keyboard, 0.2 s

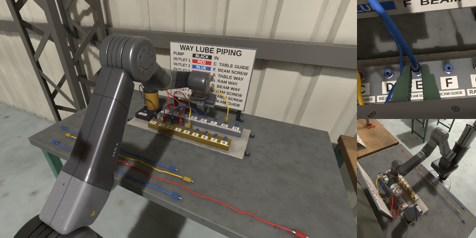R 137 463 827, 23 84 49, 90 1 -45, 13. Base. Camera 1356, 0 53 85, 100 0 0

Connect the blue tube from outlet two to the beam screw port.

> f2 x13
